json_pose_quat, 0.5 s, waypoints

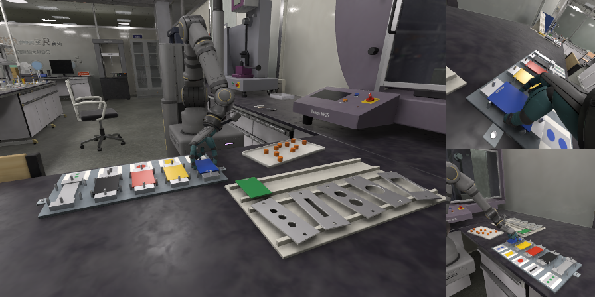R 445 -83 829, 33 2 -94, 10 -99 1, 36, tips 13 6 104, 13 71 105, 6 37 53. Base. Camera 1055 -261 1112, -87 34 -35, 37 93 -1
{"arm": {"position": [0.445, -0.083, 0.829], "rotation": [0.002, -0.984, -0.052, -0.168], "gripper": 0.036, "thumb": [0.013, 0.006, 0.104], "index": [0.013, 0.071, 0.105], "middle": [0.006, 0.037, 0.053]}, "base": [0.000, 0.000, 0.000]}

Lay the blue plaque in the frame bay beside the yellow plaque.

{"arm": {"position": [0.444, -0.083, 0.823], "gripper": 0.020, "thumb": [0.014, 0.021, 0.103], "index": [0.014, 0.056, 0.104]}}
